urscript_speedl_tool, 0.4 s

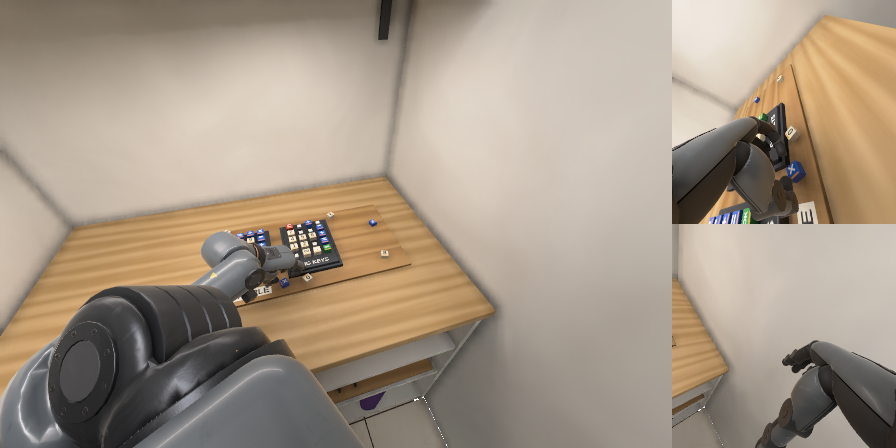R 340 199 133, 0 100 0, 77 0 64, 96, tips 17 -13 122, 29 106 123, 6 107 125, -18 107 121. L -141 573 424, -9 98 19, -82 3 -57, 15, tips 17 -24 108, 26 -68 109, 6 -44 75, -13 -40 67. Base. Head 50 42. Camera 607, 0 67 75, 100 0 0

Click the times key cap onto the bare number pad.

speedl(in_tool([0.000, 0.000, 0.000, 0.00, 0.00, 0.00]), a=5) # right
rq_move(0) # right
set_thumb([0.000, 0.000, 0.000]) # right
set_index([0.000, 0.000, 0.000]) # right
set_middle([0.000, 0.000, 0.000]) # right
set_ring([0.000, 0.000, 0.000]) # right
speedl(in_tool([0.008, 0.003, 0.040, 0.00, 0.00, 0.00]), a=5) # left
rq_move(240) # left
set_thumb([0.000, -0.012, 0.000]) # left
set_index([-0.002, 0.026, 0.000]) # left
set_middle([0.000, 0.000, 0.000]) # left
set_ring([0.000, 0.000, 0.000]) # left
set_base([0.000, 0.000, 0.000])
set_head([0.00, 0.00])
